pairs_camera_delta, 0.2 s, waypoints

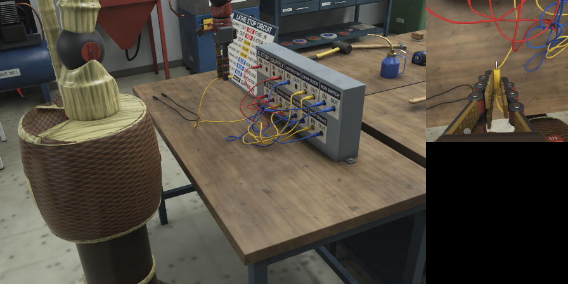R 42 -245 1524, 6 88 46, 28 43 -86, 10. Base. Camera 716, -7 -88 -47

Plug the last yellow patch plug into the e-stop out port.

position x=+34 y=-26 z=+46 rotation rx=+0.6 ry=-0.8 rz=-0.5 grip=-10 | base forward=+0 left=+0 turn_left=+0.0
